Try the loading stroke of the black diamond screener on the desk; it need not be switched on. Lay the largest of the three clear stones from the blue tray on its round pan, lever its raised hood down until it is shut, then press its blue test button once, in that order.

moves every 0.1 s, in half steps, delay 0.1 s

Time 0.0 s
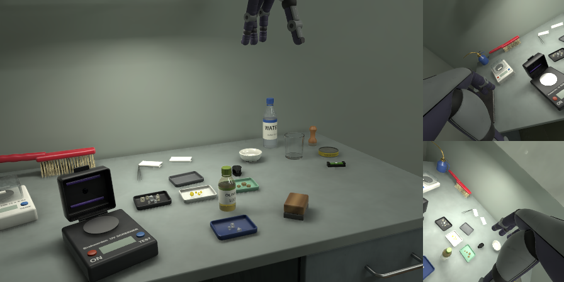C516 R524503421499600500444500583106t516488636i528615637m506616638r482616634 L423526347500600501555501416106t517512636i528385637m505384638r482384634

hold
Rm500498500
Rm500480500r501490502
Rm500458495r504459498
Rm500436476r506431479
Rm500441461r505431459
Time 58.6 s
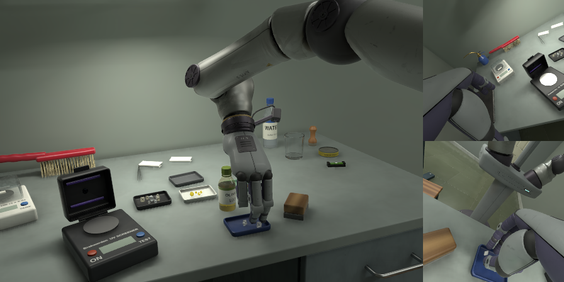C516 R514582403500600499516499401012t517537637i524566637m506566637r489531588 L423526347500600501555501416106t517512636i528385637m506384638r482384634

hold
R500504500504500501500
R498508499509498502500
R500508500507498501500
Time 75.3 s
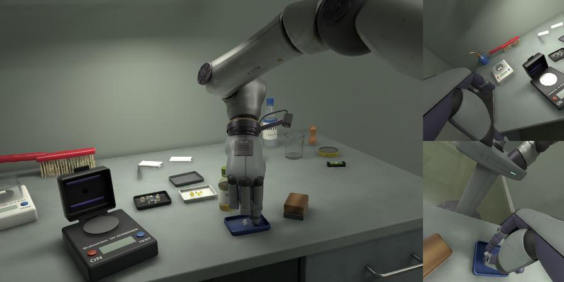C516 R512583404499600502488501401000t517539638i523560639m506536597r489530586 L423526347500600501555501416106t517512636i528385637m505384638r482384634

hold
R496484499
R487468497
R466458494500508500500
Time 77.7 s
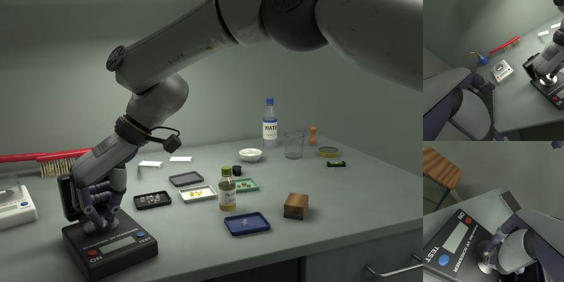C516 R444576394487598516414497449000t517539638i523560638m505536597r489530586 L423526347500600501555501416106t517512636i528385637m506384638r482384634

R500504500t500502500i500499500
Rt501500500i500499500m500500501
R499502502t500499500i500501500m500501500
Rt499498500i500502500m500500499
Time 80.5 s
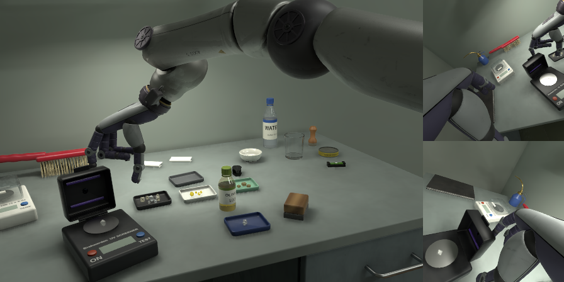C516 R446564418486598485404490525040t517508637i526594638m505536599r489531588 L423526347500600501555501416106t517512636i528385637m506384638r482384634

R505496494
R512492484502498501500
R522486472
R528484461503500500500
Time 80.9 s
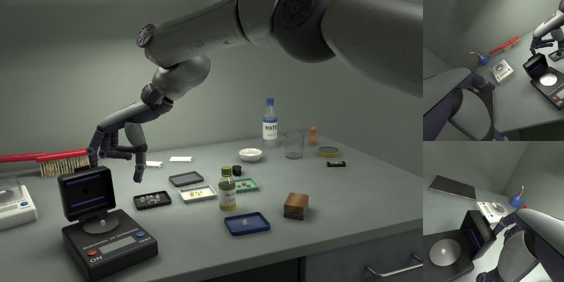C516 R449563415486598486404489524041t517508637i526594638m505536599r489531588 L423526348500600501555501416106t517512636i528385637m506384638r482384634

R534488453
R535496451501498498500
R535506451501498498500
R532516452502500497500
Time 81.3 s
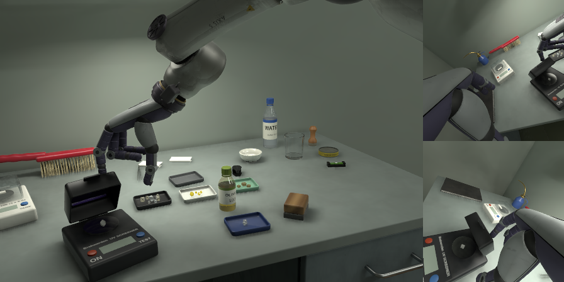C516 R455561406486598488403489524041t517508637i526594638m506536599r489531588 L423526347500600501555501416106t517512636i528385637m506384638r482384634

R533526455
R529532459503500500500
R522534469503500500500
R516534477i500499500
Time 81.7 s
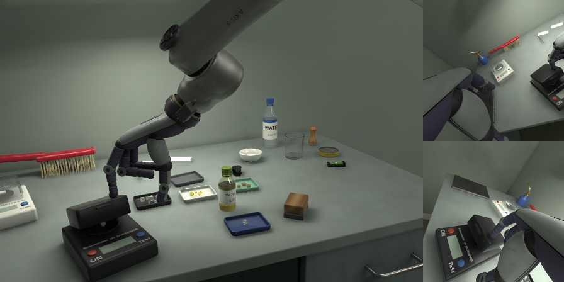C516 R462567397487599490404489524041t517508637i526594638m506536599r489531588 L423526347500600501555501416106t517512636i528385637m506384638r482384634

R511528486
R506520492
hold
R502510497
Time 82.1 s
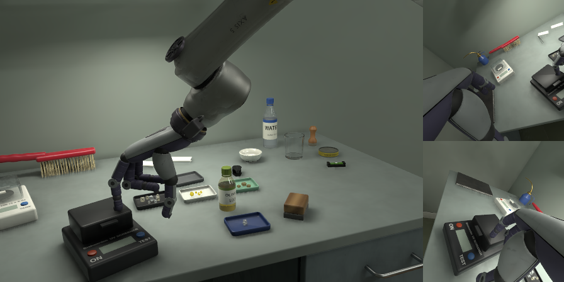C516 R464571394486599491404489524041t517508637i526594638m506536599r489531588 L423526347500600501555501416106t517512636i528385637m505384638r482384634

hold
hold
R508494493500498497500
R520482488501498498500i500498501
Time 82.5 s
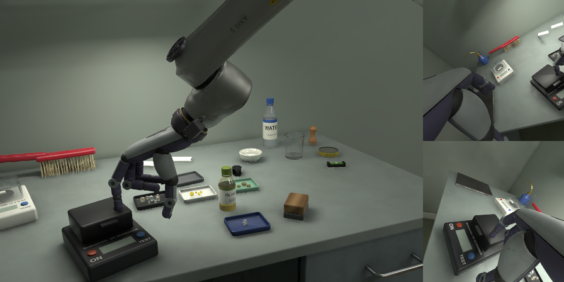C516 R464571394486599491404489524041t517508637i526595638m505536599r489531588 L423526347500600501555501416106t517512636i528385637m505384638r482384634

R538490477501500498500
R553514465i500501500
R539536472498500499500i500501500
R520548488
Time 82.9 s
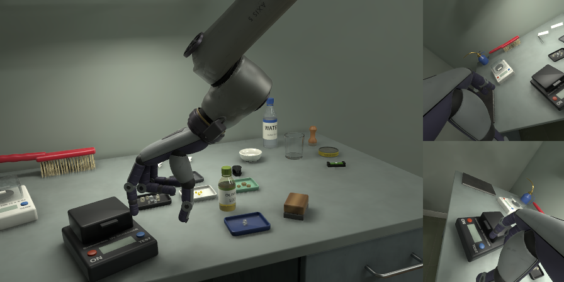C516 R473572388487599492404489524040t517508637i526593639m505536599r489531588 L423526347500600501555501416106t517512636i528385637m506384638r482384634

R506542495
R501528498
R500520500
R502518501
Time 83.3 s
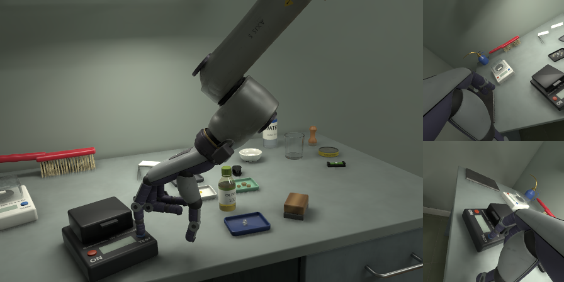C516 R474579387486599491404489524040t517508637i526594639m505536599r489531588 L423526347500600501555501416106t517512636i528385637m505384638r482384634

R502518501500500497500
hold
R501516498
R502514497i500498500
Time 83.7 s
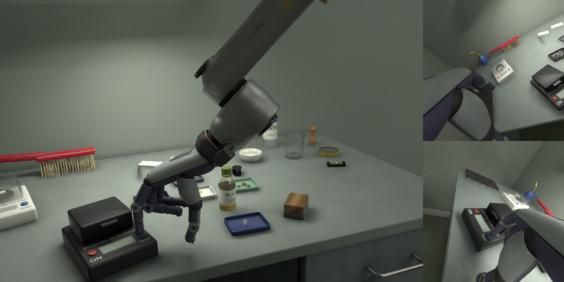C516 R474580388486599491404488524041t517508637i527595638m505536599r489531588 L423526347500600501555501416106t517512636i528385637m505384638r482384634

R502510497t500495500i501503500
R501494498500500497500t500490500i501510500
R500470500500500500500t500485500i502517499
R504446495t500484499i502522497
R510430487t500489498i501511498
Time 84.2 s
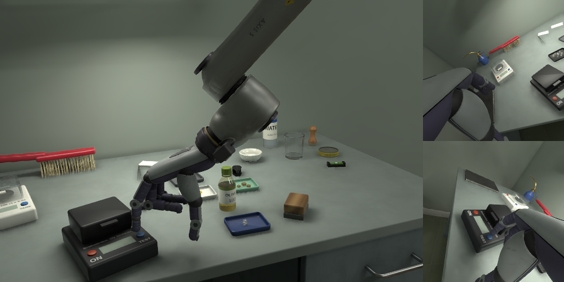C516 R474577388485599491404488524056t517499637i527605638m506536599r489531588 L423526347500600501555501416106t517512636i528385637m506384638r482384634

R514424478i500503500
R518424476
R516440479i500498501
R511462486
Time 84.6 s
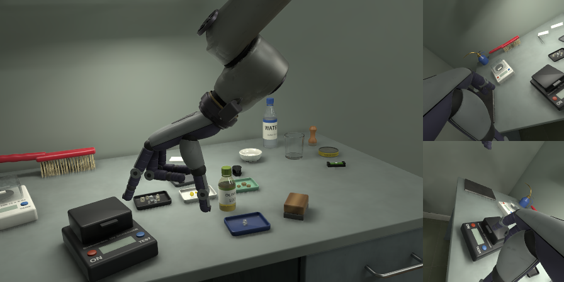C516 R477561384485599491404488524072t517488636i528616637m506536599r489531588 L423526347500600501555501416106t517512636i528385637m505384638r482384634

R505484491
hold
R500500500
hold
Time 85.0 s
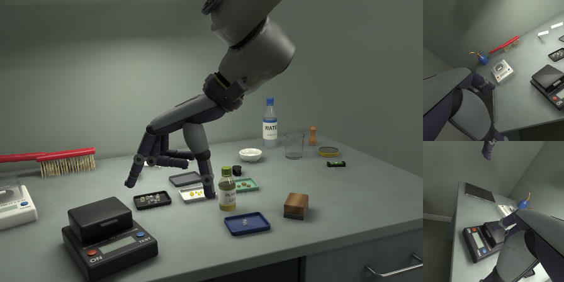C516 R478556382486599491404488524071t517488635i528614637m506536599r489531588 L423526347500600501555501416106t517512636i528385637m505384638r482384634

hold
hold
hold
hold
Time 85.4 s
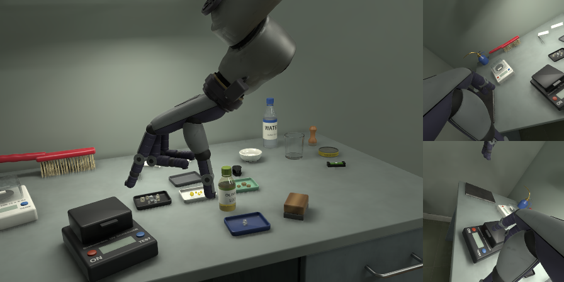C516 R478556382486599491404488524071t517488635i528614637m505536599r489531588 L423526347500600501555501416106t517512636i528385637m505384638r482384634

hold
hold
hold
hold
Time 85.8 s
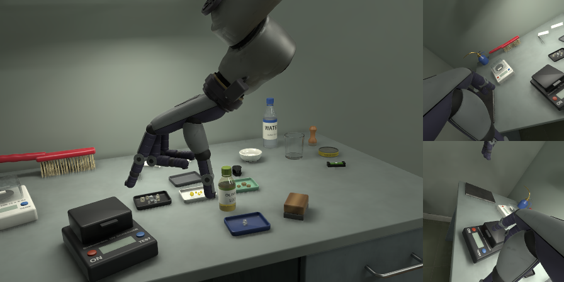C516 R478556382486599491404488524071t517488635i528614637m506536599r489531588 L423526347500600501555501416106t517512636i528385637m506384638r482384634

done
